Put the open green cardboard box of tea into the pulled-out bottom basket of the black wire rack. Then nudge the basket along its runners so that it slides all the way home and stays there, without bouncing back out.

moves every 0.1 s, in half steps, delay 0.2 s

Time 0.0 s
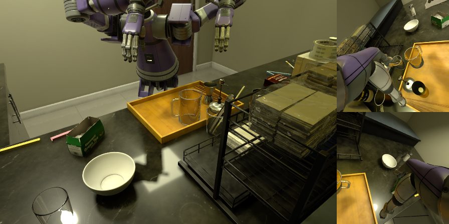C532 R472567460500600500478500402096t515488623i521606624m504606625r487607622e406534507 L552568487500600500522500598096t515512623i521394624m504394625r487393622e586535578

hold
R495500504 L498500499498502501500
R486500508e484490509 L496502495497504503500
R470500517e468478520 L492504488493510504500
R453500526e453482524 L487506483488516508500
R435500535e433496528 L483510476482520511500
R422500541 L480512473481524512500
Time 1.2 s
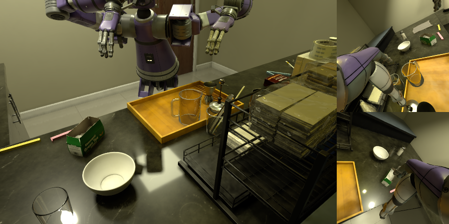C532 R445567475500600499478499402096t515488623i521606624m504606625r487607622e381533519 L544572476483596480547526584096t515512623i521394624m504394625r487393622e592548573

R433500536 L474516466481526512500
R451500527 L469516465480528510500
R468500518 L465516464480530510500
R484500509 L460518462481528507500
R494500502 L451522460480530504500m500501500r500501500
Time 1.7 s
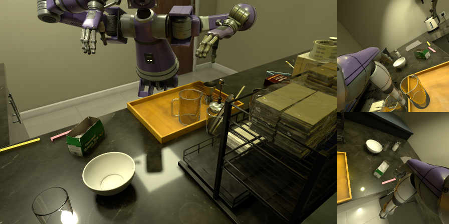C532 R427567485500600500478500402096t515488623i521606624m504606625r487607622e363539534 L535576466463587468563549560096t515512623i521394624m504394625r487393622e595560561

L438522458481530499500t500499500i500501500
L425524455481530493500
L415526458485526485500t500496501i500503501m500502500r500501500
L404526463488522481500t500498501m500503500r500503500
L398524465489520478500t500500501i500501500m500501500r500501500
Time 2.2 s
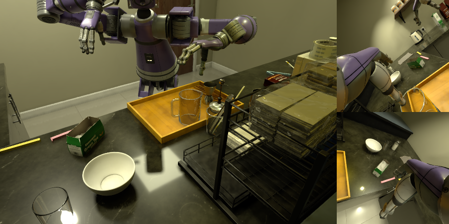C532 R426567485500600500478500402096t515488623i521606624m504606625r487607622e362539535 L516582454457583465578553532096t515510623i521396625m504395625r487394622e594564539

L398524465491520476500t500499500i500501500m500501500r500502500
L398526465491518476500t499500500i500499500r500499500
L398524465489518476500t500499500i500500501r500501500e436496396
L399524467489520476500e430490404
L401524466489520476500i500501500m500501500e424490412
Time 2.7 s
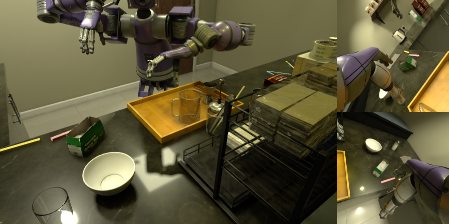C532 R426567485500600500478500402096t515488623i521606624m504606625r487607622e362539535 L491589446468588465591538513096t515509624i521397625m504397625r488396622e585566515

L399526467491520478500e413490415
L396526465489520478500t500499501i500499500m500501500r500501500
L401524466489520478500m500501500
L401526468489520476500t500498501i500496499
L399528467489520478500t500497501r500501500
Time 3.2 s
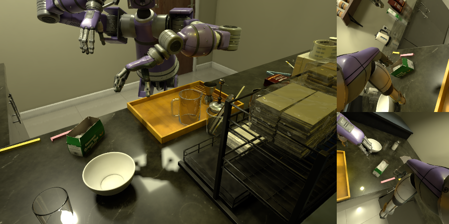C532 R426567485500600500478500402096t515488623i521606624m504606625r487607622e363539535 L464596436481590462598517492095t515509624i521400626m504398625r488398622e562563490

L400528464489520478500t500493501i500501500m500502500e380494460
Re499496504 L400532464490520480500t500499500i500501500r500501500e373496470
L406536465491518484500t500496501i500503501m500503500e374506482
L413540467492514488500t500504499i500501500m500500501e381514493
L427546469496508493500i500501500m500499500e394522501
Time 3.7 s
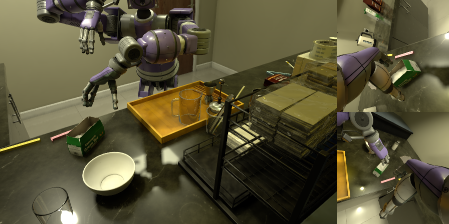C532 R426567485500600500478500402096t515488623i521606624m504606625r487607622e362538535 L435605426492589456596494471090t515504625i521399626m504400625r488399622e522563477

L449536475497504497500t500503499m500499500
L468524484
L485516492
hold
hold
